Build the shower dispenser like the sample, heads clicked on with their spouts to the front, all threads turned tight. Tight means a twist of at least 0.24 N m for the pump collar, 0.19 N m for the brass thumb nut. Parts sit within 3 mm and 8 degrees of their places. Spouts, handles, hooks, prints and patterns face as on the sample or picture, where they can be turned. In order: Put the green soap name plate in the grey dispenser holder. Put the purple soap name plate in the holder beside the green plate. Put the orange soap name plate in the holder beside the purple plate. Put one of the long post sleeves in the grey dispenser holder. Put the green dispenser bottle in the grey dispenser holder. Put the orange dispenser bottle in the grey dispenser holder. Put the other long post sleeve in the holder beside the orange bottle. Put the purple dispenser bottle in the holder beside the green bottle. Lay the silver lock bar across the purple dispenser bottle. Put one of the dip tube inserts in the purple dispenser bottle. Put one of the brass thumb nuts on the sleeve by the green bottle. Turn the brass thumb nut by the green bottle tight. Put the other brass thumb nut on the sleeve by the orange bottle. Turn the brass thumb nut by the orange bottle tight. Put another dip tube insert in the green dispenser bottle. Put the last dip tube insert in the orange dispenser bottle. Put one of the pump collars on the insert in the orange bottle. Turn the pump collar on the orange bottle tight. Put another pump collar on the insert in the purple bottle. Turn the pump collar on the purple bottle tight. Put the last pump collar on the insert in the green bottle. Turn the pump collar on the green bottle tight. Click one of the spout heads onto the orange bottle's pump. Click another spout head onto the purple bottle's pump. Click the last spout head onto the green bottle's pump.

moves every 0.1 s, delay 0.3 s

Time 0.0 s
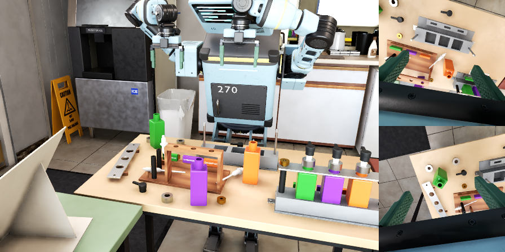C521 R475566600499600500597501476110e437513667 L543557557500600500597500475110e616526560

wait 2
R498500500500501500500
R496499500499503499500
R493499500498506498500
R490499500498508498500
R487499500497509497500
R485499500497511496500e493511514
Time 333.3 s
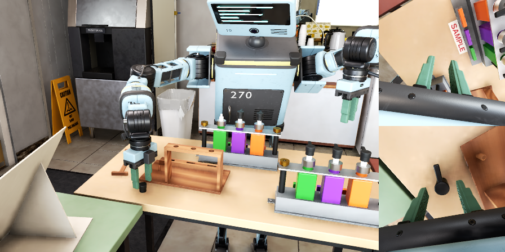C521 R460642490500600500554500584051e453571565 L620588494501600501420501440027e672534551

R501503500
hold
R500500500
hold
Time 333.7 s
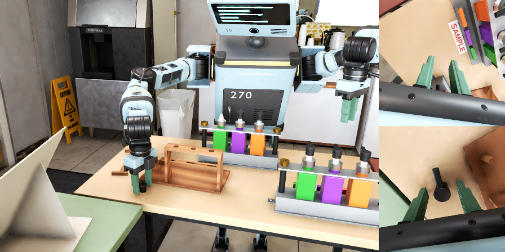C521 R460645490500600500554500584051e454573564 L620588494501600501420501440027e672534551

R500500500500500500460
R500500500500500500460
R500500500500500500460
R500500500500500500467
hold
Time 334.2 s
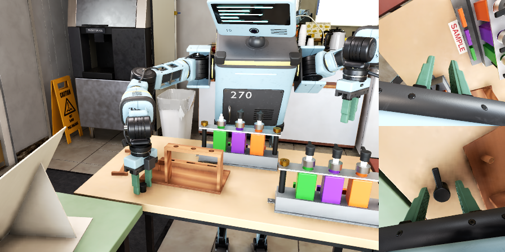C521 R460645490500600500554500584033e454573564 L620588494501600501420501440027e672534551

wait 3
R500495500
R500488500500501500500e499490500
R500477500499504500500
R501467501500507500500
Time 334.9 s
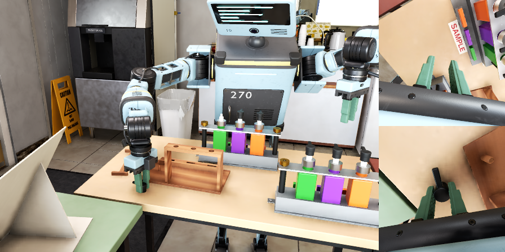C521 R460645490500600500554500584024e454573564 L620588494501600501420501440027e672534551

R503458503500509500500
R506453506500511500500
R510450509500513500500e493475509
R514451512501515500500e494475509
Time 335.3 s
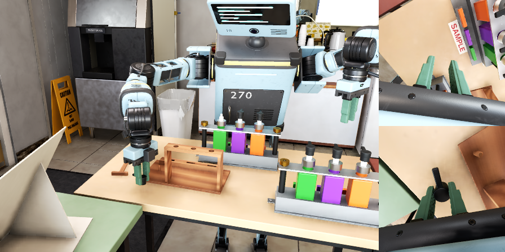C521 R460634490500600499560501580024e452566566 L620588494501600501420501440027e672534551

R519455516501516499500e495476510
R523458519500516499500e494476512
R526464524501517500500
R531468527501517500500
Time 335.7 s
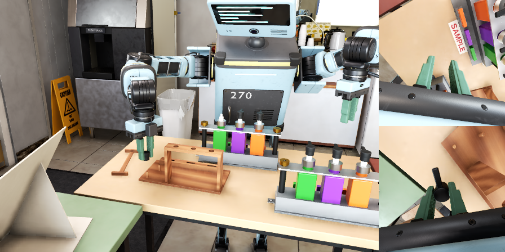C521 R465613494500600499575501566024e449555571 L620588494500600500420501440027e672534551

R534474529500517500500
R536480531500516499500
R538485533501516499500
R539489533501516499500e500488506
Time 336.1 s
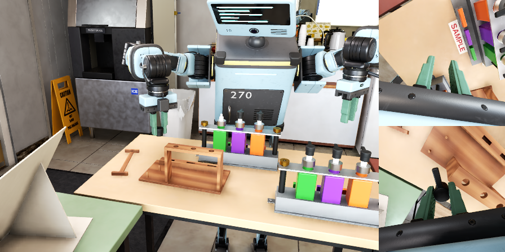C521 R477598505499600499589501545024e446548576 L620588494501600501420501440027e672534551

R540493534501515500500e502487504
R541495534501515500500e504489501
R541497534500515499500e506489499
R541498534500516499500e508489497
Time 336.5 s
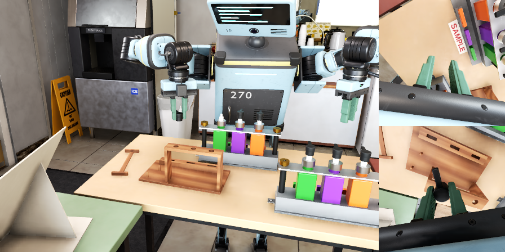C521 R493592519500600499597501523024e445543579 L620588494501600501420501440027e672534551

R540498534500516499500e511486496
R539500533501515499500
R535502530501514499500
R531506526501513500500
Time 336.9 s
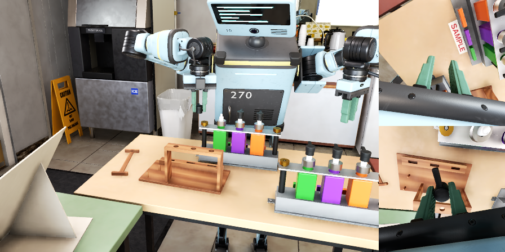C521 R511591534499600499600501500024e449537578 L620588494501600501420501440027e672534551

R523509519500511500500
R516512513500509499500
R508511507500505499500
R502509502
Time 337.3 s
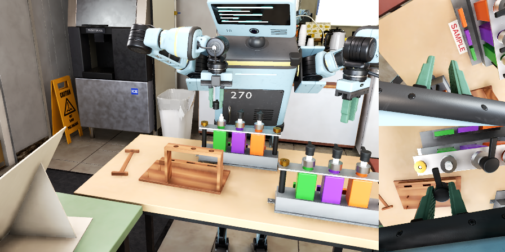C521 R525593546499600500598501480024e455533574 L620588494501600501420501440027e672534551

R500505500
hold
hold
R500503500
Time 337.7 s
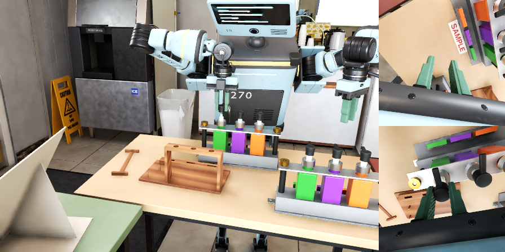C521 R528597549500600499596500474024e456534573 L620588494501600501420501440027e672534551

R500505500500499500500
R500507500
R500507500e500499500
R500506500
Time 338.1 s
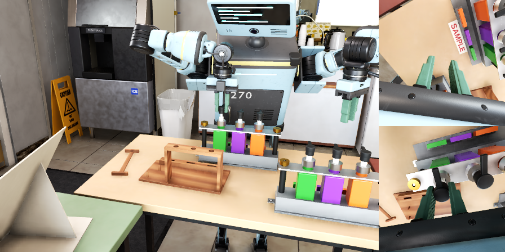C521 R528598549500600499597500474024e456534573 L620588494501600501420501440027e672534551

R500507500
hold
hold
R500506500
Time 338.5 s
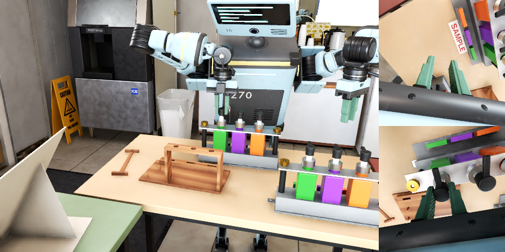C521 R528599549500600499597500474024e456534573 L620588494501600500420501440027e672534551

hold
hold
R500509500
R500513500
R500515500
R500517500
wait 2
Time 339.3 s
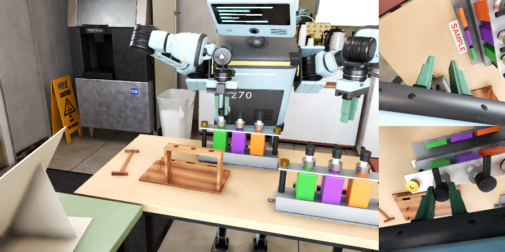C521 R528600549500600499597500474024e456534572 L620588494501600500420501440027e672534551

R500509500
R500505500
R500502500
R500499500
R500498500
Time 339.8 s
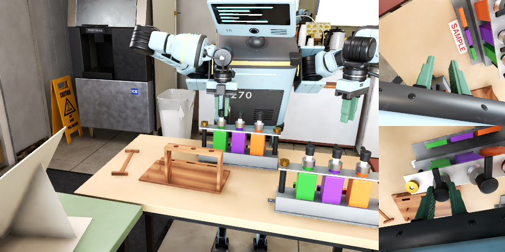C521 R528601549500600499597500474024e456535572 L620588494501600501420501440027e672534551

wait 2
R500498500500500500515
hold
R500499500
hold
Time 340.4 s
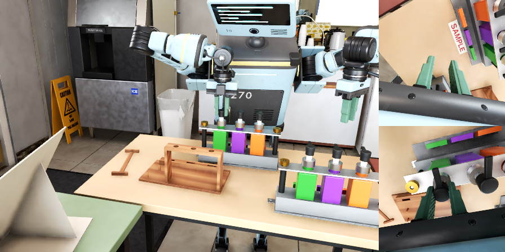C521 R528601549500600499597500475024e456535572 L620588494501600501420501440027e672534551

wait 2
R500495500500500500540
R499489501500500500540
R496483504500500500540
R492479508500500500540e491498510
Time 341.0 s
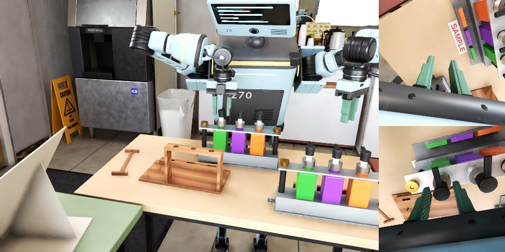C521 R528600549500600499597500475039e456535572 L620588494501600501420501440027e672534551

R483476516500500500540e481505516
R474475523500500500532e474513521
R472476525e474511525
R473478524
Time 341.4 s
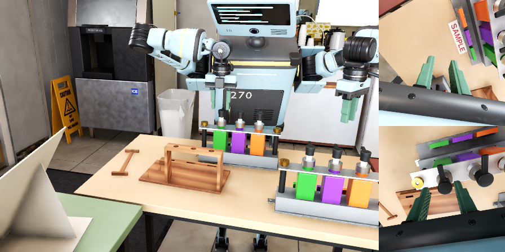C521 R526592551500600499597500475058e451534577 L620588494500600501420501440027e672534551

R478481520
R484485516
R489490510e493506508
R493494506e496508501
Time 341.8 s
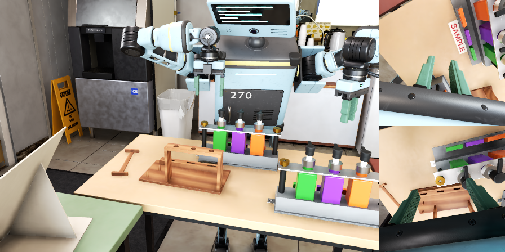C521 R514582562501600499597499475082e441537589 L620588494501600501420501440027e672534551

hold
hold
R500500500
hold
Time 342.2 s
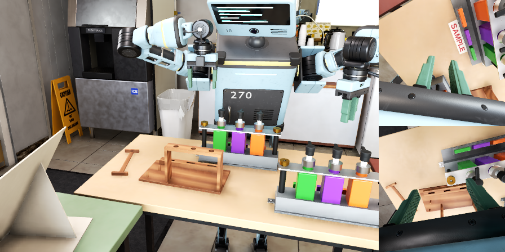C521 R510578566500600499597499475082e439540591 L620588494501600500420501440027e672534551

hold
hold
hold
hold
